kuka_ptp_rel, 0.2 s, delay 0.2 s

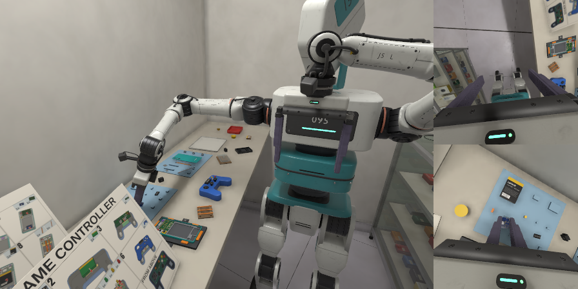R joints 64 91 -79 102 -114 78 -98, 369 -599 57, 6 -34 -94, -91 -40 9, 22. L joints 125 10 -89 87 124 -98 80, 373 -15 348, 0 0 -100, 0 -100 0, 128. Torso joints 404. Base. Camera 936 4 611, -84 -39 -38, -41 91 -1

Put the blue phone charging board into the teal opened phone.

R: PTP_REL {A1 -0.07, A2 -0.44, A3 1.55, A4 4.95, A5 3.43, A6 -0.26, A7 -8.30}
R: GRIP(19.4)
